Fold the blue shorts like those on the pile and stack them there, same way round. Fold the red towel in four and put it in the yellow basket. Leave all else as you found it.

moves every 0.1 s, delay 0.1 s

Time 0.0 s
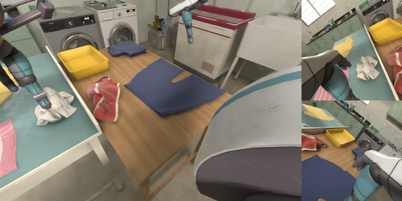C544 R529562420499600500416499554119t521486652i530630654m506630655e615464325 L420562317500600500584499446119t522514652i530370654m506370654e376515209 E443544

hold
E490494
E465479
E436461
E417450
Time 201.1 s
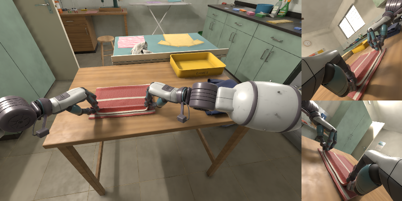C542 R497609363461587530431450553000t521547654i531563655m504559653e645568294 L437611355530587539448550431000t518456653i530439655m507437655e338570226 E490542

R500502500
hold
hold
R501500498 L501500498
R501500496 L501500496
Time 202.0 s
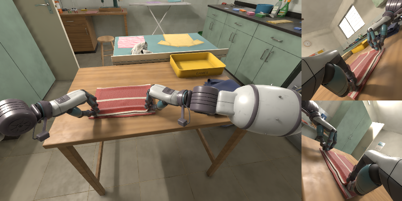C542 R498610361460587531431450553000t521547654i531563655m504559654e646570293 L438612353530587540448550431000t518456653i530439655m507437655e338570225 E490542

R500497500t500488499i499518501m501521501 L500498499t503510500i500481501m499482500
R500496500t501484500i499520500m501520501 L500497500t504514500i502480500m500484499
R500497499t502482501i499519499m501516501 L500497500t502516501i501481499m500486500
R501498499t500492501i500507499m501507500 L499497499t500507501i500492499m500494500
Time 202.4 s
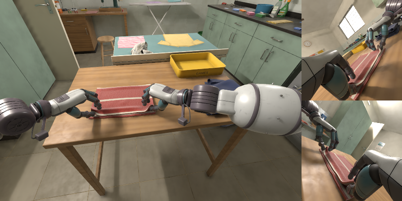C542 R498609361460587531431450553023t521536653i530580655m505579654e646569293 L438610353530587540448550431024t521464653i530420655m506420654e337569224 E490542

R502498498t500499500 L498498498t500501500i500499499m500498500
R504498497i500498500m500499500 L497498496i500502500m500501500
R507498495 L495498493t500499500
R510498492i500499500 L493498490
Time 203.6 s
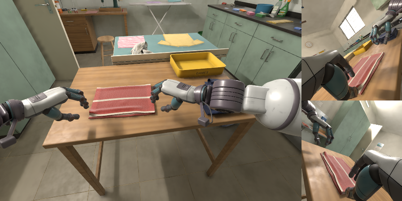C542 R509597352460586531431450552030t521533653i530583654m506583654e656559282 L429599342530587540448550431031t522468653i530416654m506416654e333558211 E490542

R501485499 L500484499
R501495500 L500495500
hold
hold
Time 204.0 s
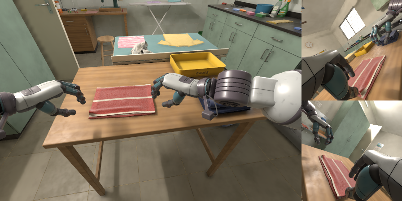C542 R509592352460587531431450553030t521533653i530583654m506583654e657556282 L429593342530587540448550431031t522468653i530416654m506416654e333556210 E490542

hold
hold
B505500500
B517501500
B532502500
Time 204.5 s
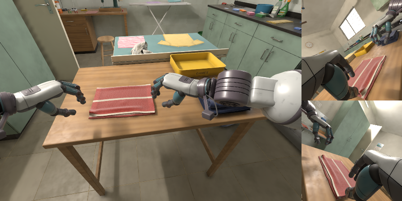C542 R509592352460586531431450552030t521533653i530583654m506583654e657556282 L429593342530587540448550431031t522468653i530416654m506416654e333556210 E490542

B542503500
B541503500
B530502500
B513500500
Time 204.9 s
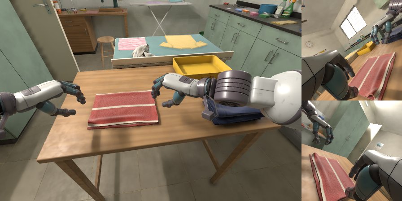C542 R509592351461587530431450553030t521533653i530583654m506583654e657555280 L429594341530587539448550431031t522468653i530416654m506416654e333555208 E490542

hold
hold
hold
hold
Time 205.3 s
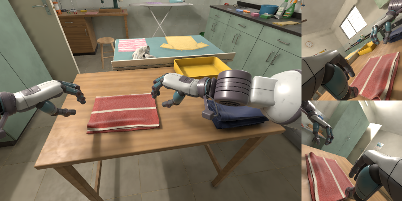C542 R509592352460586531431450552030t521533653i530583654m506583654e657556282 L429593342530587540448550431031t522468653i530416654m506416654e333556211 E490542

hold
hold
R500499499
hold
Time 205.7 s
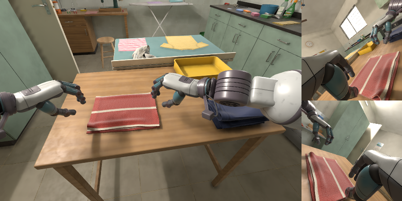C542 R509592352460587531431450553030t521533653i530583654m506583654e657556281 L429593342530587540448550431031t522468653i530416654m506416654e333556210 E490542

hold
R501499504499499499500m500501500 L503499500499501501500
R503497509499497498500t500499500i500501500m500502500 L507497499498503502500t500501500i500499500m500499500
R505495515498494497500 L511495499497506503500
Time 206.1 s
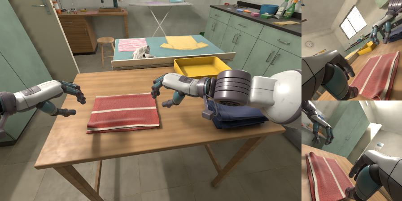C542 R509592352461587530431451552030t521533653i530583654m506583654e657555282 L429593341530587539447549431031t522468653i530416654m506416654e333556210 E490542

R506493521497493496500t500498500i500502500m500502500 L515493499496507504500t500502500i500498500m500498500
R507492525497491495500t500498500i500502500 L520492499494509506500t500502500
R507493526496490494500t500498500i500502500m500501500 L524492499494510507500m500498500
R505493525496490493500t500498500i500502500m500502500 L525494499494511507500t500502500i500498500m500498500
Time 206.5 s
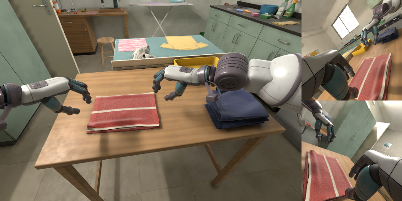C542 R512589360463590523422457546034t521531653i530585654m506586654e655549286 L436590341528591531437541434034t521469653i530415654m506415654e334557218 E490542

R501494523496489493500t500498500e486491521 L525495499493511506500
R497496520497489494500t500498500i500502500m500502500 L527496499493510506500t500502500i500498500m500498500e511502539
R495498518497490494500t500498500 L528498500495510506500
R494500516498490495500t500498500i500502500m500502500 L529499501496510506500t500502500i500498500m500498500
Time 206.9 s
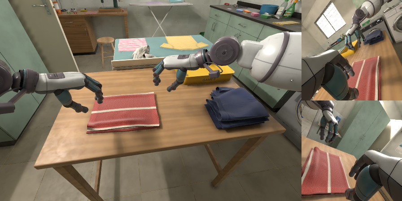C542 R513587370469594513412467535038t521529653i530587654m506587654e649545295 L447588339523596517424529442038t521471653i530413654m506413654e338559234 E490542

R492501515499490495500 L531501501497509506500
R491503514499490495500t500498500 L533501501497509505500t500502500
R491503513499490496500i500501500m500501500 L533502501497509505500i500499500m500499500
R491504513499491496500i500501500 L533503502498509505500m500499500e521500538
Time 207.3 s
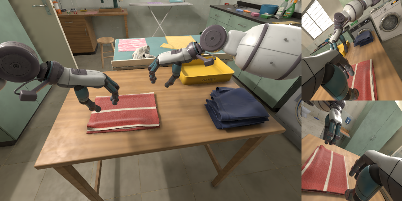C542 R510588376475597506406475521041t521527653i530589654m506589655e640546304 L460589339516598510414519453041t521473653i530411654m506411654e345562251 E490542

R491505512500491495500t500499500i500502500m500501500 L534503502498509505500t500502500i500499500e522497538
R491505511500490495500i500501500m500501500 L534503503498509506500i500499500m500499500
R492506510499490495500t500498500i500501500m500501500 L534504503498509506500i500499500m500499500
R492507509499491496500m500501500 L533505504498508505500i500499500m500499500
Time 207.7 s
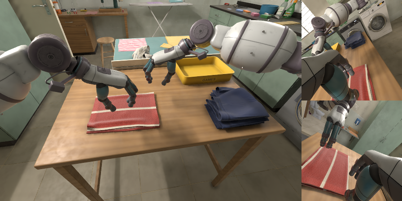C542 R506590382482598501402482505044t521526653i530591654m506590655e628548315 L476590340508600504406508467044t521475653i530410655m506410654e357561272 E490542

R493508507500492496500 L531506504498508504500
R493509505500494496500e485498511 L529508504498507504500e525499528
R493511504500496497500 L528511504499505504500e524499525
R492514503501496498500 L527515504500505503500e524503522
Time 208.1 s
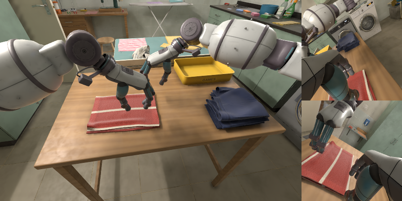C542 R503593384487599499401487495046t521525653i530591655m506591655e622548319 L488593342502600500403502476045t521475653i530409655m506409654e366561282 E490542

R493517503501496498500 L527518504500505503500e524506520
R493517502500497498500 L524518505500505503500e523506518
R494515501500498498500 L520517504500504502500e519505514
R495512499500498499500 L514513503500503502500
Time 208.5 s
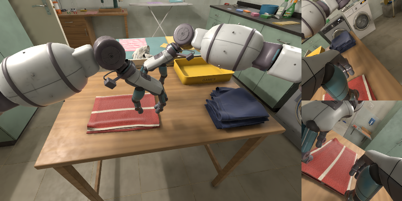C542 R500601386490600499401490489046t521525653i530591655m506591655e616550322 L500601344496600499401496485045t521475653i530409655m506409654e378564292 E490542

R497507499 L509508501
R499503500 L505504501
hold
R500500500
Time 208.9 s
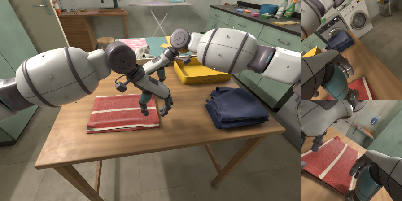C542 R499604385491600499401491487046t521525653i530591655m506591655e615551322 L504604345495600499401495487046t521475653i530409655m506409654e381565294 E490542

hold
hold
R500502499500499499500 L500502499
R500505499 L500505499
R500508499 L501509499
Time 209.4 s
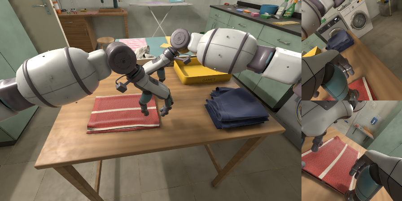C542 R499604385492600499401492486046t521525653i530591655m506591655e615552323 L504605345495600499401495486046t521475653i530409655m506409654e381565294 E490542

R501511498 L502511499
R502512498 L502512499
R501512498 L502512499
R501510498 L502510499
